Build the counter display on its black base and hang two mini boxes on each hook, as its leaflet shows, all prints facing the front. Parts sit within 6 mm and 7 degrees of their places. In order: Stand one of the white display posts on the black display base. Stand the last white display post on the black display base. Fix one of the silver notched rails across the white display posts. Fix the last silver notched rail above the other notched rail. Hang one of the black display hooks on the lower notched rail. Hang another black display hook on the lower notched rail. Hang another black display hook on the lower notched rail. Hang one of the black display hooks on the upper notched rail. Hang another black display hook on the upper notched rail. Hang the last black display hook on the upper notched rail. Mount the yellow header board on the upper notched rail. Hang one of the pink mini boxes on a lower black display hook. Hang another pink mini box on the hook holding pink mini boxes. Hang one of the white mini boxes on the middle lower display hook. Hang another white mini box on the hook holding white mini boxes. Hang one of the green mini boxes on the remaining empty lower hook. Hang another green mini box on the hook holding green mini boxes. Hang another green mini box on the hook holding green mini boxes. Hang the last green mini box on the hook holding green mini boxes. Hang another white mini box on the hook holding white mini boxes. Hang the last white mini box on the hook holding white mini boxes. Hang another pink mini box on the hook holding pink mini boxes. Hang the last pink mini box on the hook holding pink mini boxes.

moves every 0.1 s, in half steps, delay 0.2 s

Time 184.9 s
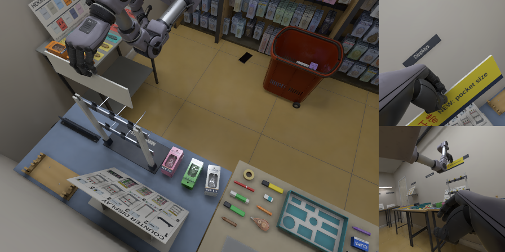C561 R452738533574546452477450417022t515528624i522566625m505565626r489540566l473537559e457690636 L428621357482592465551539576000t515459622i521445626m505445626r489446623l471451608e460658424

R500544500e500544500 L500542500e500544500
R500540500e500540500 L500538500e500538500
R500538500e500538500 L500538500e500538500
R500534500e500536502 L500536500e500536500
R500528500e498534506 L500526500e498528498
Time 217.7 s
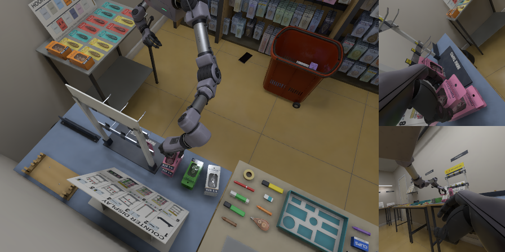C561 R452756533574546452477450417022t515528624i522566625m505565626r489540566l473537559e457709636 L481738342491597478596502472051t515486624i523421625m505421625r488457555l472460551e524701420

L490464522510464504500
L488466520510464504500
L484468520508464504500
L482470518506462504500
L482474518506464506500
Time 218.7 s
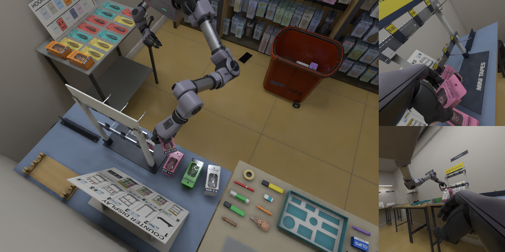C561 R452756533574546452477450417022t515528624i522566625m505565626r489540566l473537559e457709636 L474721353496599488591509540051t515486624i523421625m505421625r488457555l472460551e545700428

L480492512502464514500
L482494512500464514500
L482496512500466516500
L484496510500466518500
L486498510500466518500
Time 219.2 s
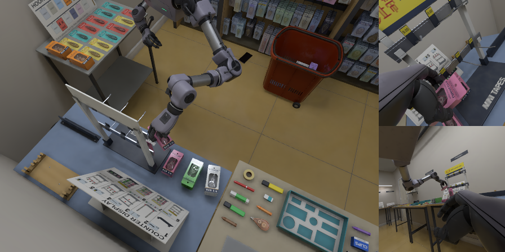C561 R452756533574546452477450417022t515528624i522566625m505565626r489540566l473537559e457709636 L468718356488598487571518568051t515486624i523421625m505421625r488457555l472460551e547704432

L488498512498468518500
L488498514498468520500
L490496516498470522500
L492496516496470522500
L494496516496470522500
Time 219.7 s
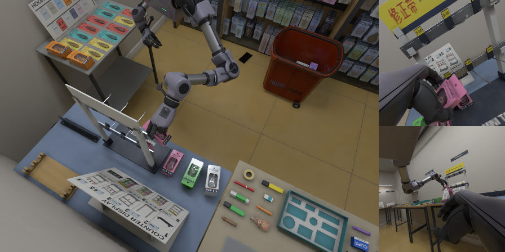C561 R452756533574546452477450417022t515528624i522566625m505565626r489540566l473537559e457709636 L464717359475595481542528586051t515486624i523421625m505421625r488457555l472460551e545711437

L494492520498470524500
L496490520496472524500
L498488520496472524500
L500488522496472524500
L502488522496474524500
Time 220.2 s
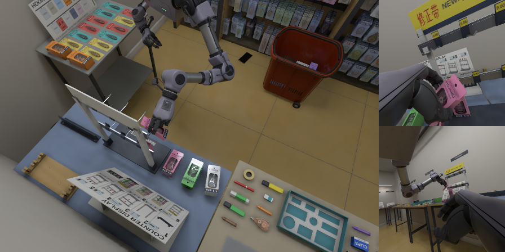C561 R452756533574546452477450417022t515528624i522566625m505565626r489540566l473537559e457709636 L462714364461587469509537592051t515486624i523421625m505421625r488457555l472460551e542721444

L504488524496474526500
L504486522496474526500
L506486522496474526500
L506484524494474526500
L510486524495474528500
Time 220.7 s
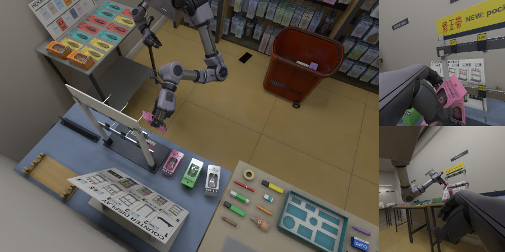C561 R452756533574546452477450417022t515528624i522566625m505565626r489540566l473537559e457709636 L462710369451575455476538589051t515486624i523421625m505421625r488457555l472460551e535731453

L508486522497476528500
L510486520496476526500
L510486518495476528500
L508486518495476528500
L508486516495476528500
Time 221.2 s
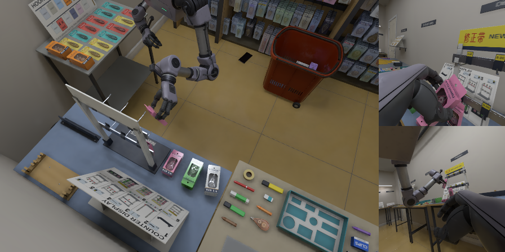C561 R452756533574546452477450417022t515528624i522566625m505565626r489540566l473537559e457709636 L465705375446559440447531579051t515486624i523421625m505421625r488457555l472460551e525739463

L506488512495476530500
L504490506497476530500
L500490500497476528500
L494492494494478526500
L488496486494480524500
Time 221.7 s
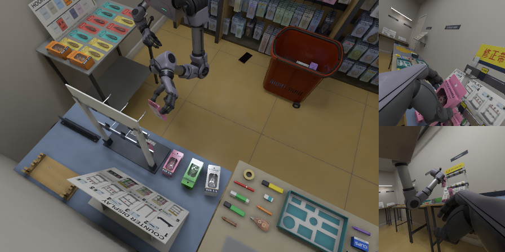C561 R452756533574546452477450417022t515528624i522566625m505565626r489540566l473537559e457709636 L467701378447541426424516563051t515486624i523421625m505421625r488457555l472460551e512744471

L488498480496484520500
L488498480498492512500
L488500480500496504500
L490500478
L492500482500500500500
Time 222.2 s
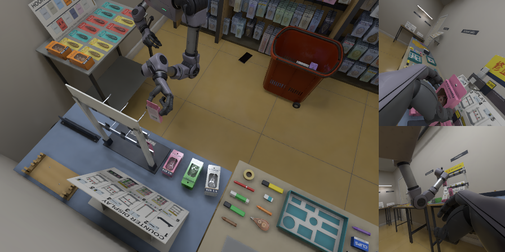C561 R452756533574546452477450417022t515528624i522566625m505565626r489540566l473537559e457709636 L464699374453528416413502549051t515486624i523421625m505421625r488457555l472460551e500744472

L494500490
hold
L500502498
L500500498
hold
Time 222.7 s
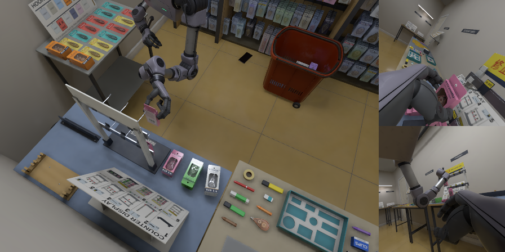C561 R452756533574546452477450417022t515528624i522566625m505565626r489540566l473537559e457709636 L462699370454528416413501549051t515486624i523421625m505421625r488457555l472460551e498743469

hold
hold
L494490490502502500500
L488480480504502500500
L488482480504502500500
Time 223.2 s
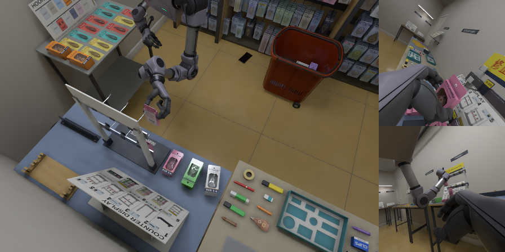C561 R452756533574546452477450417022t515528624i522566625m505565626r489540566l473537559e457709636 L462699370454529416413501549051t515486624i523421625m505421625r488457555l472460551e498743469

L490494486
L494500490
L494500488
L492502484
L490504484
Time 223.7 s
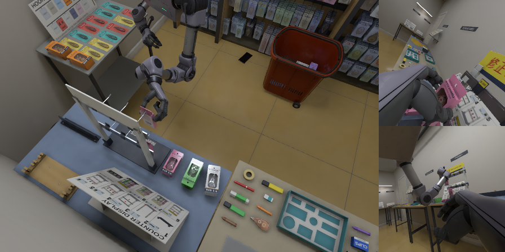C561 R452756533574546452477450417022t515528624i522566625m505565626r489540566l473537559e457709636 L459697366453530417413500550051t515486624i523421625m505421625r488457555l472460551e495741463

L490506482
L490504480
L488500476
L486498474
L486498474
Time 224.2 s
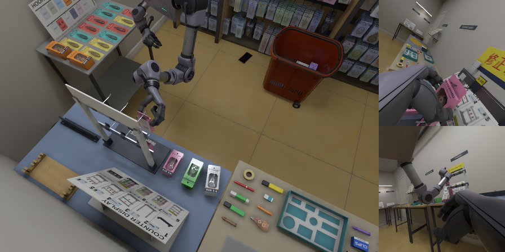C561 R452756533574546452477450417022t515528624i522566625m505565626r489540566l473537559e457709636 L457697361453530417413500550051t515486624i523421625m505421625r488457555l472460551e493740461

L486498474
L486498476
L488498480
hold
hold
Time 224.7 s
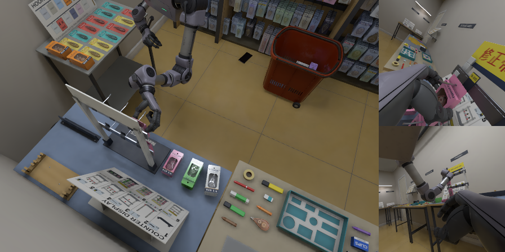C561 R452756533574546452477450417022t515528624i522566625m505565626r489540566l473537559e457709636 L453697354453530417413500550051t515486624i523421625m505421625r488457555l472460551e489737456

L500500500
hold
Lt502489499i500506500m500505499
Lt501496500i500502500m500502500
Lt500501500i500499500m500499500
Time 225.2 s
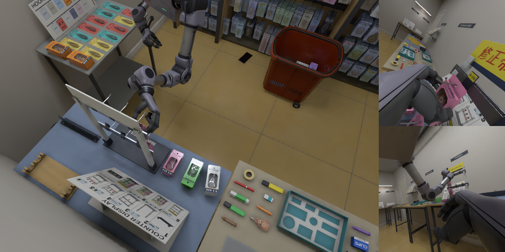C561 R452756533574546452477450417022t515528624i522566625m505565626r489540566l473537559e457709636 L452697353453530417413500550051t515486624i523421625m505421625r488457555l472460551e489736455

hold
Lt499500500i500499500m500499500
Lt500501500i500499500m500499500
Lt500503500i500497500m500497500
Lt500505500i500496500m500495500r500501503l500501502
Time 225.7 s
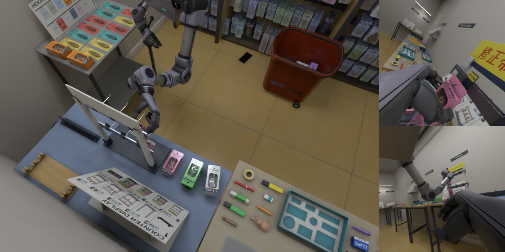C561 R452756533574546452477450417022t515528624i522566625m505565626r489540566l473537559e457709636 L452697353453530417413500550055t515488624i524419626m505419625r488457555l472460551e489736455

Lt500503500m500496500r500501505l500501504
Lm500498500r500500506l500501504
R496500498t500498500i500502500m500502500 L502500504i500499500r500501506l500501505
R482502486498498506500t500495500i500505500m500506500 L512500520r500501505
R465502471494494512500t500491500i501508500m500509500 L521500536r500502504l500501503
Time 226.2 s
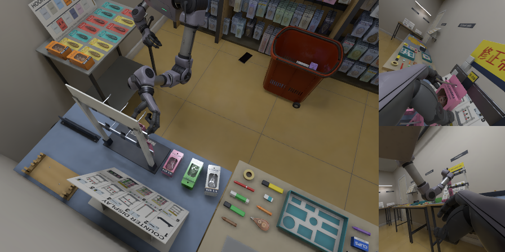C561 R452756533574546452477450417023t515528624i522566625m505565626r489540566l473537559e457709636 L452697353453530417413500550063t515492624i524415626m505414625r488458561l473461555e489736455

R447502453492492518500t500490500i501510500m500510500 L521500538l500501502
R431502439492490524500t500489500i501511500m500511500 L517502532500504498500
R419498432491490528500t500489500i501511500m500511500 L513504534498512496500
R419496432491490528500t500489500i501510500m500510500 L511506540498518496500
R421494433493490530500 L505514552498526494500
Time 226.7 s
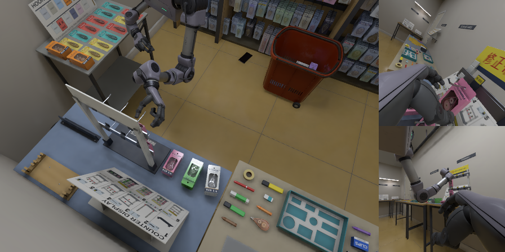C561 R438757521569555454492442419049t515515624i523579625m505579626r489540566l473537559e450721628 L457697362451531418415501552063t515492624i524414626m505414625r489460566l473462559e493739460

R419492432493490530500 L499522562498532492500
R417492432493490530500 L491526566498536490500
R417490434493490530500 L483530564498538492500
R417486432493490532500 L479534564498538492500
R417486432493490532500 L477536566498540492500
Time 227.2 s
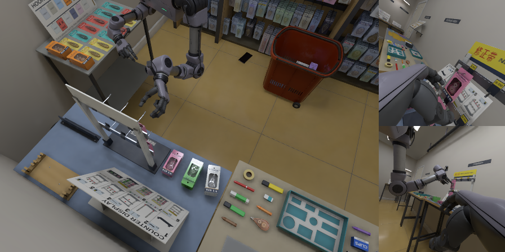C561 R415755503557569455517437424066t515506624i524587625m505587626r489540566l473537559e432739608 L456702378433533434432508573063t515492624i524414626m505414625r489460566l473462559e507745472

R417484436495492530500 L477536564498540494500
R417482436495492530500 L477538564498538494500
R417480436495490530500 L475540566498538494500
R417480436497490530500 L475542566498540494500
R415478436497492532500 L477544568498540494500
